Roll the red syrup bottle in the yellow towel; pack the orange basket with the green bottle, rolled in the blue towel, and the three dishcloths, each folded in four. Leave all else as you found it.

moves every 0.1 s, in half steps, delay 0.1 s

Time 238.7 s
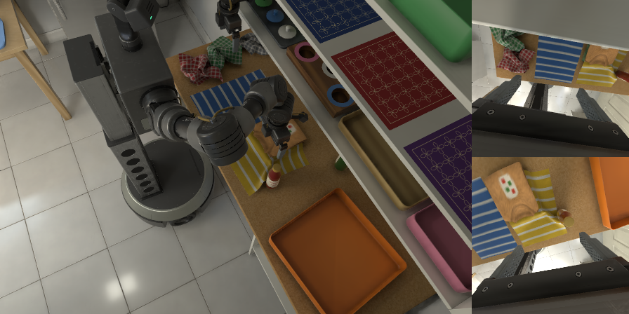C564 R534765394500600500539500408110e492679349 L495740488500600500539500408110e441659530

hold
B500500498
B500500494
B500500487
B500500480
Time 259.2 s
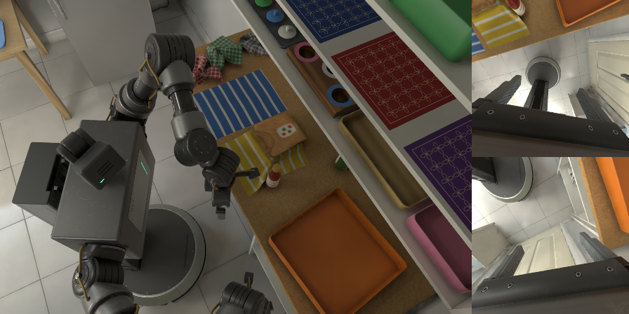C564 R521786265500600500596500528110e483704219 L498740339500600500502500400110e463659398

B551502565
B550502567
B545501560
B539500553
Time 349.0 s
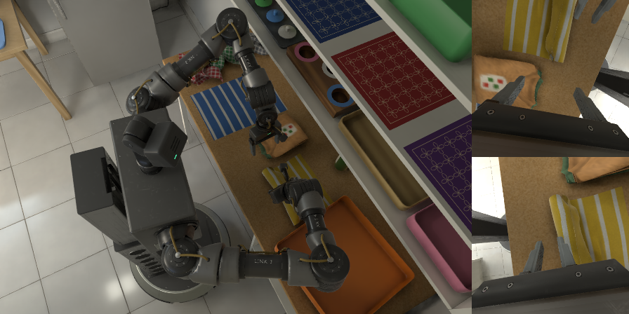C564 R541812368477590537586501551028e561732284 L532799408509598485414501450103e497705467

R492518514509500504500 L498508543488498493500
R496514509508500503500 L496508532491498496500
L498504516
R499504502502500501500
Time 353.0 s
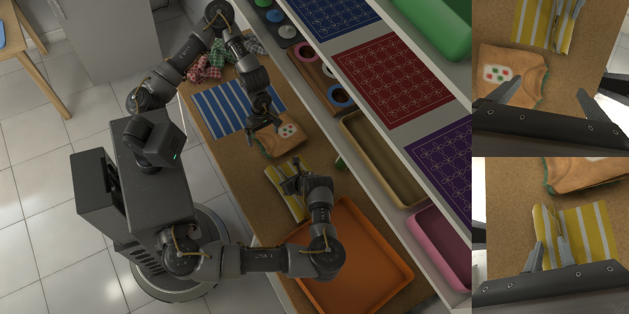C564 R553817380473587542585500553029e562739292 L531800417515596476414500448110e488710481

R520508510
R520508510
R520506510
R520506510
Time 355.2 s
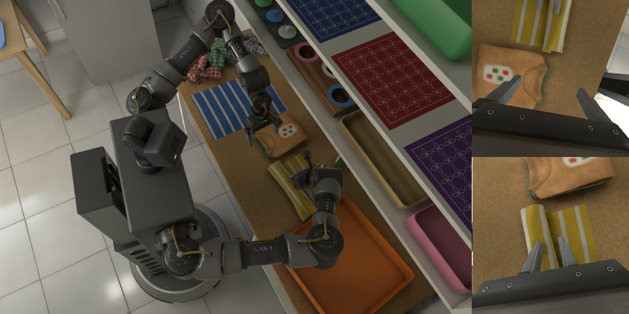C564 R562816386474587542585500553031e561738298 L531800418514596476414500448110e488710481

R483494490
R472498484
R464500478
R458500473
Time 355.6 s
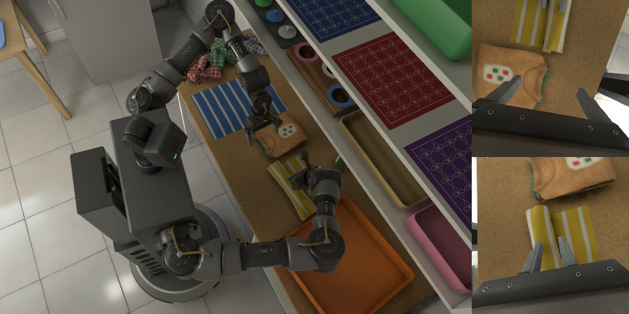C564 R559815384474587542585500552031e562737296 L531800418514596476414500448110e488710481

R456500472
R458500473
R464500478500500500500
R472500484
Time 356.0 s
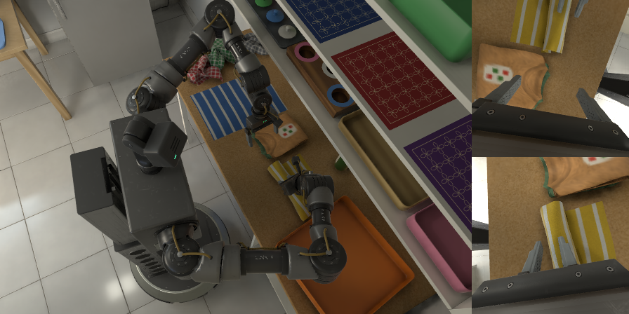C564 R550815379474587543585500552031e562739289 L531800417514596476414500448110e488710481

R483504490
R494510495e498502499
R500514500e500504503
R502516501e498504506
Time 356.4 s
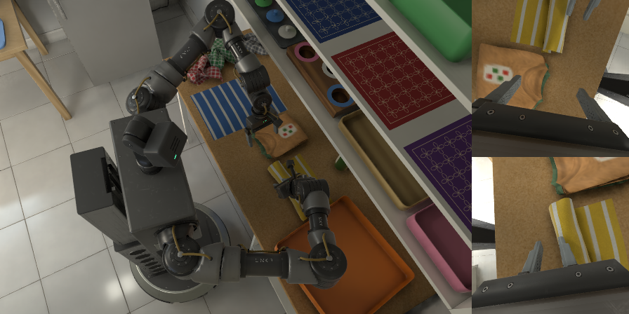C564 R546816376474587543585500552031e562739287 L531800418514596476414500448110e488710481

Re500504503 Le500492497
R500504500
hold
hold
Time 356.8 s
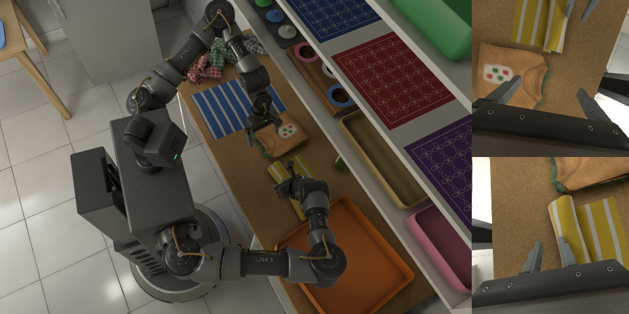C564 R547818376474587543585500552031e562740287 L531800418514596476414500448110e488709481

hold
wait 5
R502502501
R506502505
R511502508
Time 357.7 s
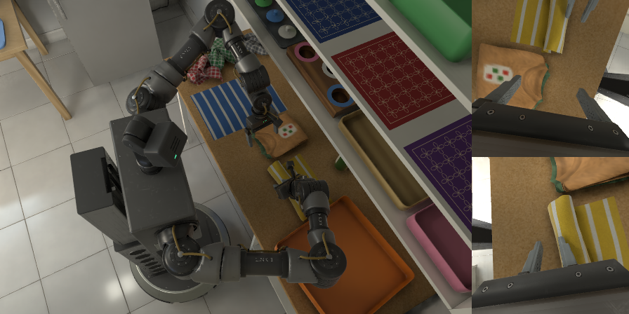C564 R547818376474587543585500552031e562740287 L531800418514596476414500448110e488709481

R517502510
R519502512
R520504510
R520506510499502502500
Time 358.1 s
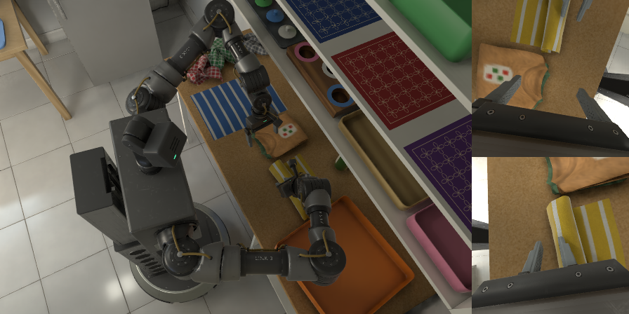C564 R549818378474587543585499553031e562740289 L531800417515596476414500448110e488709481

R522506511
R520508510
R520508510
R520508510
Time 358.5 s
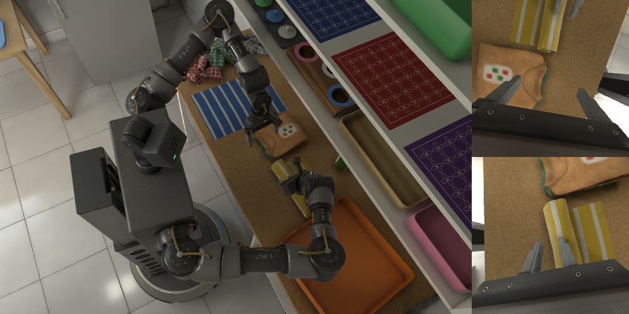C564 R553817381474586544585499552031e562739292 L531800417515596476414500448110e488709481

R520508510
R520508510
R520508510
R521508508
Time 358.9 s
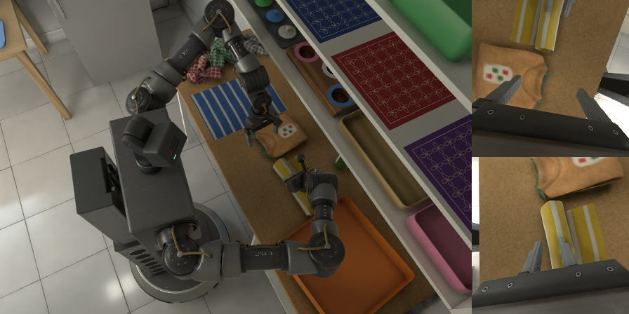C564 R557817383474586543585499552031e562739294 L531800418515596476414500448110e488709481

R520508507
R518508509
R518508509
R518508509
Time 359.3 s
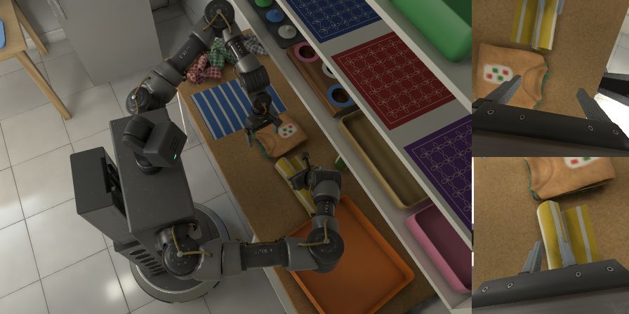C564 R561817386474586543585500552031e561739298 L531800418515596476414500448110e488709481

R516506509
R516502509
R517498510
R519498512500500500497
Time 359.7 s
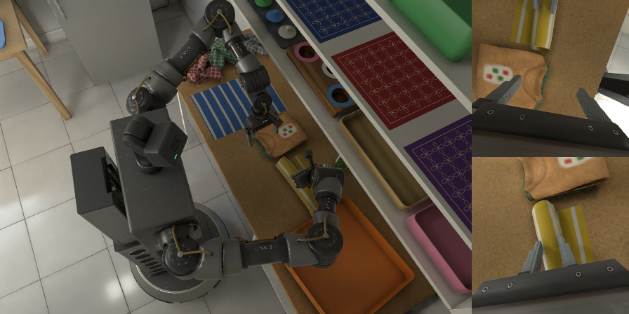C564 R564818387474587543585500552031e561739301 L531800418514596476414500448110e488709481

R519500512
R519502512
R517504510
R517506510
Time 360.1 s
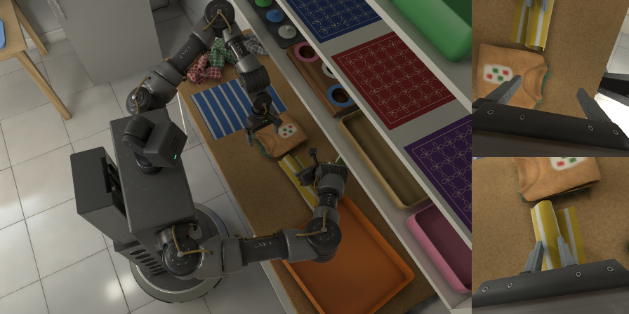C564 R568818390473586543585500552028e561739305 L531800418514596476414500448110e488709481

R520506510
R522508511
R522508511
R520508510
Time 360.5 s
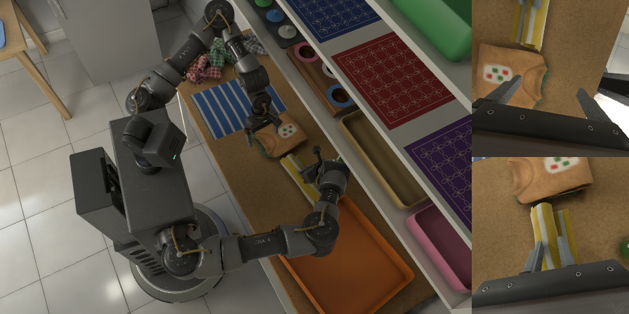C564 R572817392473586543585501552029e560739310 L530800417515596476414500448110e488709481

R520508510
R520510510
R520510510
R520508510
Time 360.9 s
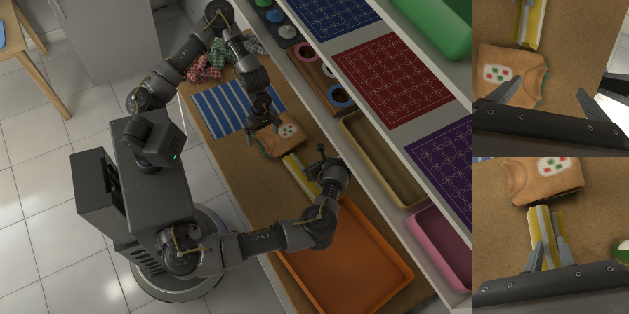C564 R576817394473586543585501552028e559739314 L531800418515596476414500448110e488709481

R517508508
R509508504500500497503
R503508500500500497503
R501508498498500499503
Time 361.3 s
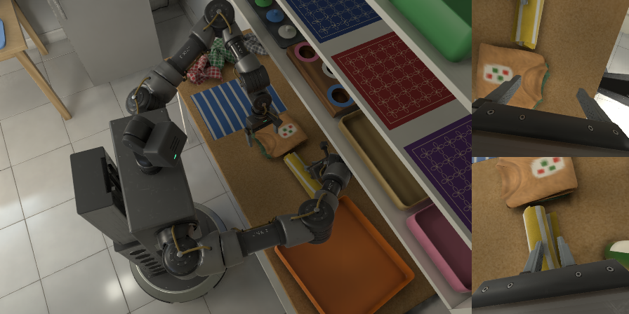C564 R578817396474586543585500552031e558739317 L531800418514596476414500448110e488709481

hold
hold
hold
R500508497
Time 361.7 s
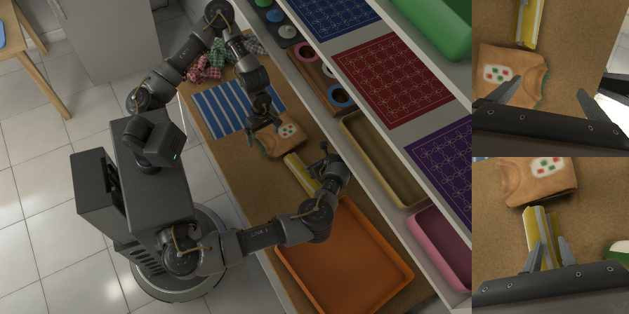C564 R578817396473587542585501552031e558739318 L531800418515596476414500448110e488709481

hold
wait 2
R501500498
R500494497501500498500
R497490498
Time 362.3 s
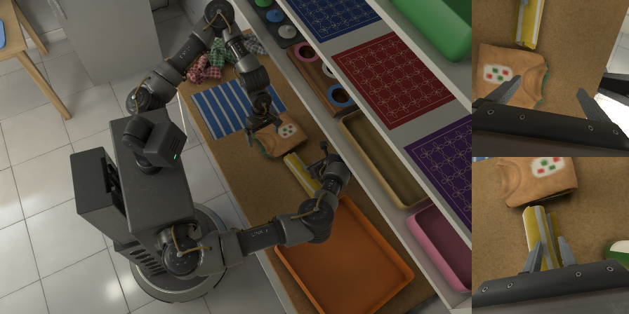C564 R578817396473587542585501552031e558739317 L531800418515596476414500448110e488709481

R494488495
R483490490
R474496485
R466500479
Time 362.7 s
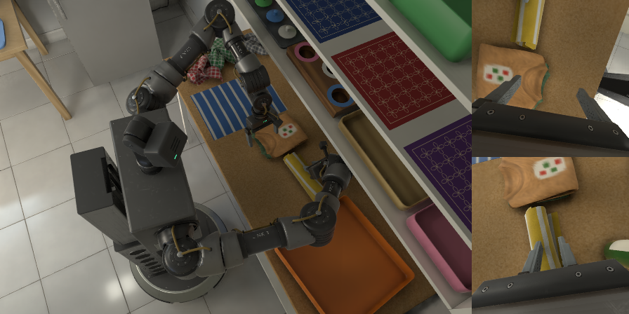C564 R577815395474586543585500552031e559738314 L531800418514596476414500448110e488709481

R461500476
R459500472
R458500473
R465500476
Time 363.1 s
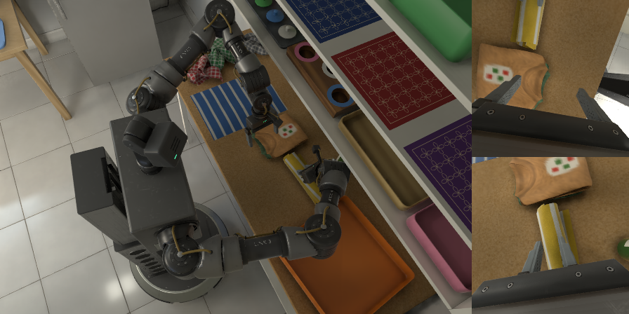C564 R568815389474587543585499552031e561739303 L531800418514596476414500448110e488709481

R473500482500500500500
R484506491
R492512497
R500514500
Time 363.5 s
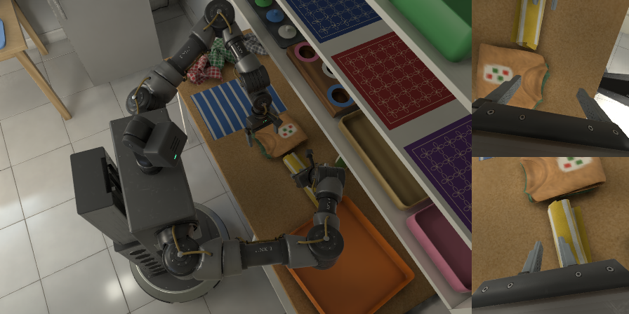C564 R564815386475587543586499552031e561739299 L531800418514596476414500448110e488709481

R502516501
hold
hold
hold
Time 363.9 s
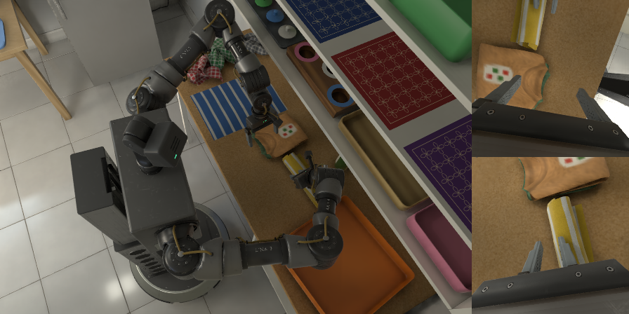C564 R564818387474587543585500552031e561741299 L531800418514596476414500448110e488709481

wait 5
R505500504
R511500508
R517500510
R517502510
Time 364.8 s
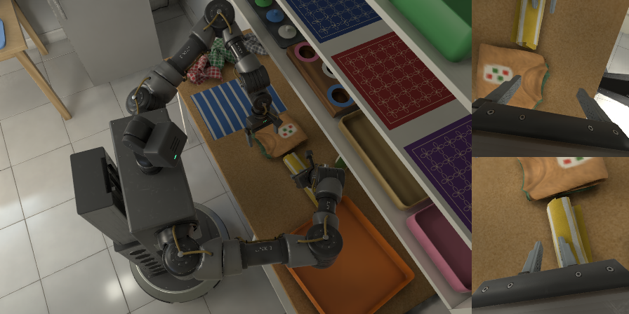C564 R565818388474586543585499552031e561741301 L531800417514596476414500448110e488709481

R517504510
R519506512
R519506512
R520508510497500500500
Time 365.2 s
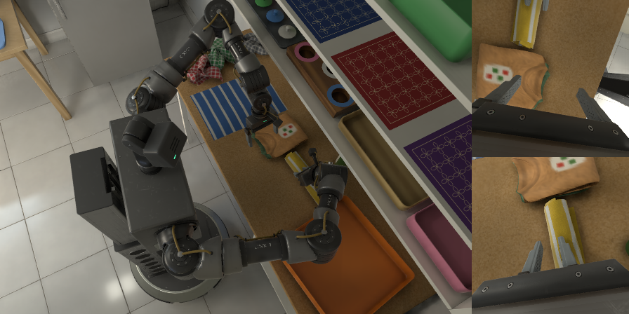C564 R568817390475586544585499552031e561740304 L531800417515596476414500448110e488709481

R520508510
R520508510
R518508509
R518508509
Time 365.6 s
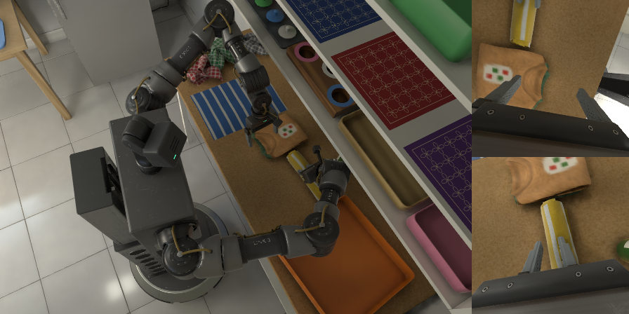C564 R572817392475587543585499552031e560740308 L531800418515596476414500448110e488709481

R520508510
R520508510
R515508506
hold
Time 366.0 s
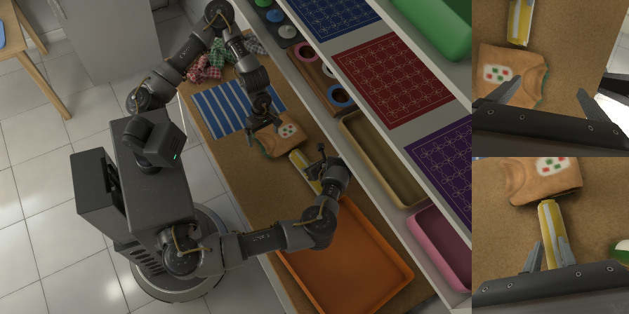C564 R576817395475587543585499552031e559740314 L531800418515596476414500448110e488709481

hold
hold
R498498499503500502500
R499490502508500503504
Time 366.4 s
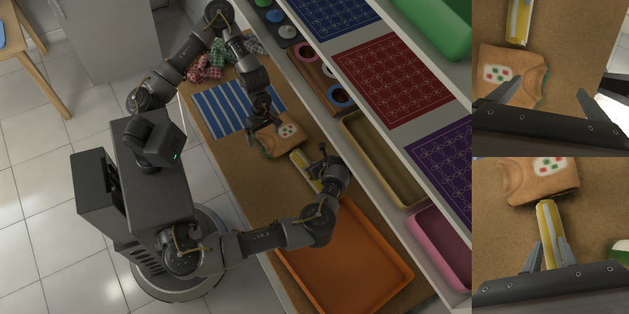C564 R577817395475587543585499552031e559740314 L531800417515596476414500448110e488709481

R497484500515498496500
R493482500521496488509
R491484496523494480500
R492486494522492474503
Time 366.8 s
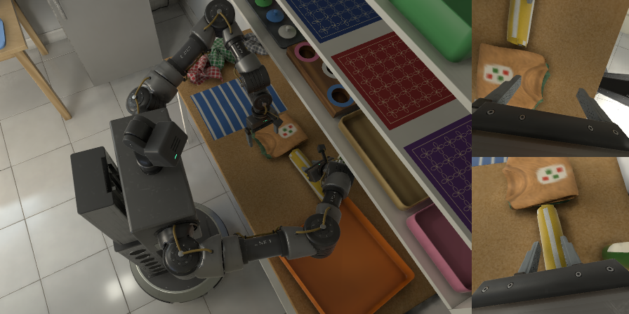C564 R576814395477582552584490553040e560741307 L531800418514596476414500448110e488709481

R493488492516488469500
R494490491510486467504
R496490489505484466500
R497490488504484465504
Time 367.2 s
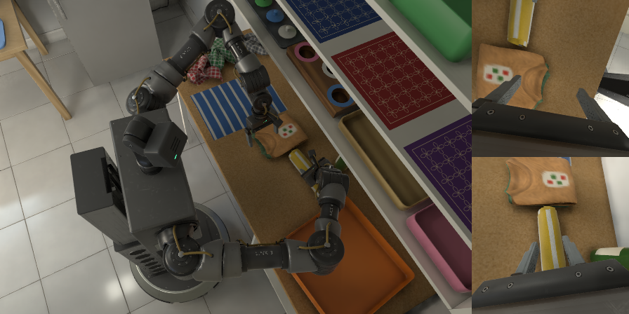C564 R575812393490581559574467558047e562741296 L531800418514596476414500448110e488709481

R500490487503484462500
R499492484503484462504e499482474
R500494483502484464500e499486474
R501494486504484465504e499488472
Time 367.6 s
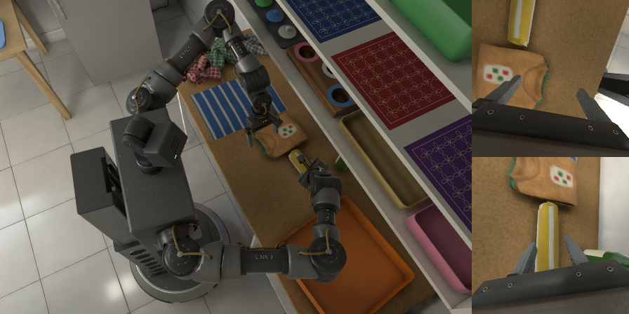C564 R575810390506580560554447565055e562738289 L531800418514596476414500448110e488709481

R502494487504484465500
R504492485503484462503
R502492487502484464500
R503492490504484465504
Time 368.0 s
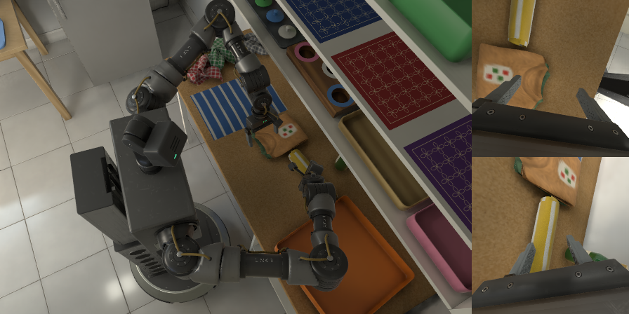C564 R575808387519575563531434569062e561737284 L531800418514596476414500448110e488709481

R504492491504484465500
R506492492502484464503
R506494492494486465500
R506494492484486468500
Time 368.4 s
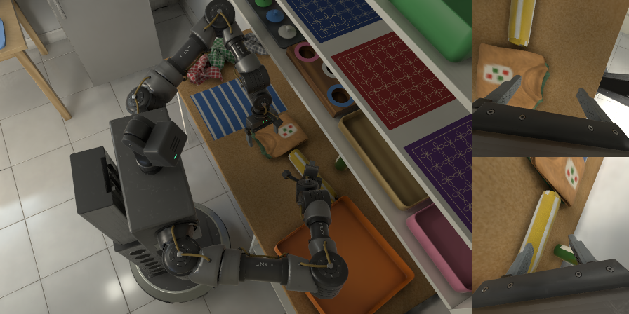C564 R576807385529569566507430571069e561737280 L531800417514596476414500448110e488709481

R505494494480486470500e499464524
R506494495480486470505
R508496493478486469500
R509494492478486469503
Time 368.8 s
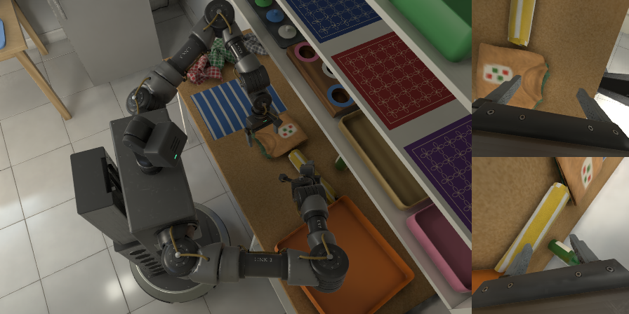C564 R578806384538571559485441580074e561731286 L531800418514596476414500448110e488709481

R510494493480486467500
R509494494481486468503
R510494497480488470500
R510496497478488469500
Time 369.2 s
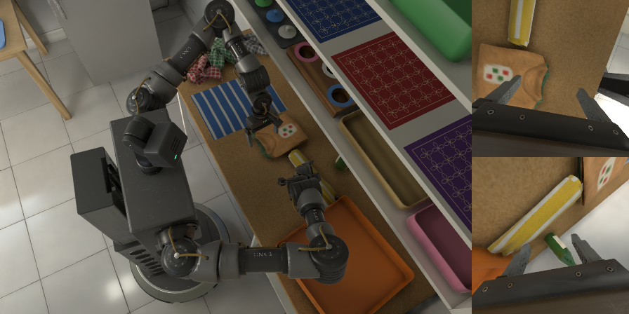C564 R579805383547569555468456584080e561728289 L531800418514596476414500448110e488709481

R512494497478486469500
R512494497480486470505
R512494497482488471500e496482529
R508496499484490475500
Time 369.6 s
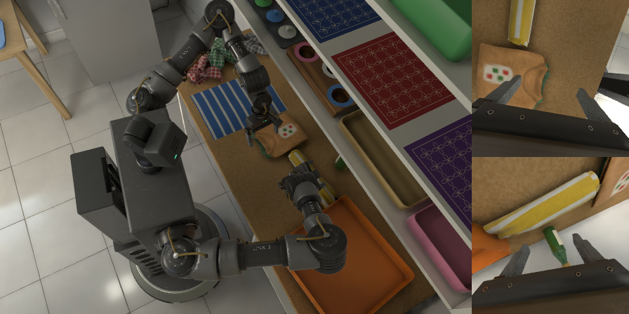C564 R582804382557566550453477585085e560724295 L531800418514596476414500448110e488709481

R507496500487492480500
R506498502491494486500
R506498499
hold
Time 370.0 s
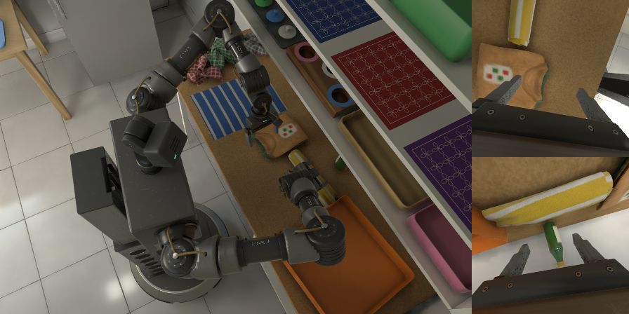C564 R583803383562562547446491584085e559722300 L531800418514596476414500448110e488709481

hold
hold
hold
R508500506498500499500
R520500513500498497500
